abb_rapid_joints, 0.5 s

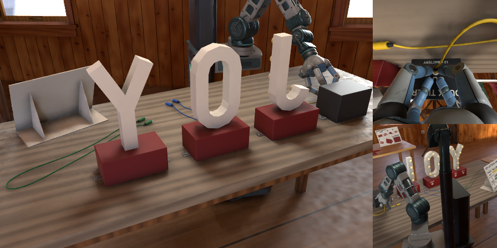R joints 104 -48 25 123 18 -14 -25, 217 -638 61, 14 -75 -65, 78 -32 53, 19, tips 0 -20 158, 22 0 158, 0 18 157, -19 0 157. Torso joints 535. Base. Camera -520 -1785 599, 13 87 -47, 99 -16 -3
MoveAbsJ [104.1,-47.9,24.6,122.8,18.1,-13.8,-25.2], vmax, fine, tool0;
g_MoveTo 19.4;
Set_thumb [0.0,-20.3,157.6];
Set_index [22.3,0.0,158.0];
Set_middle [0.0,18.1,156.5];
Set_ring [-19.4,0.0,157.1];
Set_torso [534.7];
Set_base [0.0,0.0,0.0];

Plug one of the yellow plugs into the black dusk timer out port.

MoveAbsJ [106.7,-53.4,17.6,127.3,20.1,-10.9,-23.7], vmax, fine, tool0;
g_MoveTo 34.9;
Set_thumb [0.0,-26.4,157.3];
Set_index [26.5,0.0,157.3];
Set_middle [0.0,26.6,157.0];
Set_ring [-26.6,0.0,158.0];
